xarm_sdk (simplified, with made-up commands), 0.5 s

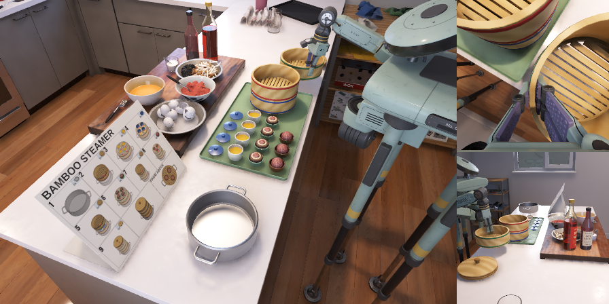R 579 -247 116, 8 11 -99, 80 -60 -1, 9. Base. Camera 11 974 809, 48 -55 -68, -75 -66 0
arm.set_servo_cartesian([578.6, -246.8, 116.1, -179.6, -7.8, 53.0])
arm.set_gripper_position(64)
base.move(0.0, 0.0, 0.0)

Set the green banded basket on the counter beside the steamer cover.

arm.set_servo_cartesian([579.4, -257.9, 54.5, -180.0, -7.9, 52.5])
arm.set_gripper_position(0)
base.move(-0.1, 0.0, 0.0)
